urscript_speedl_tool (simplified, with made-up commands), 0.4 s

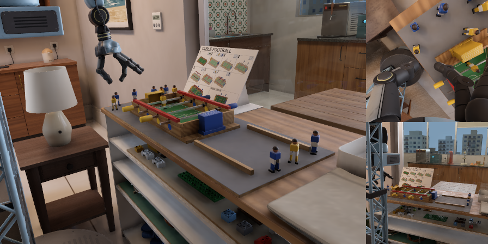R -330 254 1419, 13 99 0, 99 -13 -2, 32, tips 0 -29 176, 30 124 157, 0 26 178, -30 125 157. Base. Camera 420, -2 32 95, 100 6 0

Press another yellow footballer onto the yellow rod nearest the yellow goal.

speedl(in_tool([0.014, -0.064, 0.114, -0.03, 0.02, -0.35]), a=5)
rq_move(202)
set_thumb([0.000, 0.000, 0.000])
set_index([0.000, 0.000, 0.000])
set_middle([0.000, 0.000, 0.000])
set_ring([0.000, -0.003, 0.001])
set_base([0.000, 0.000, 0.000])
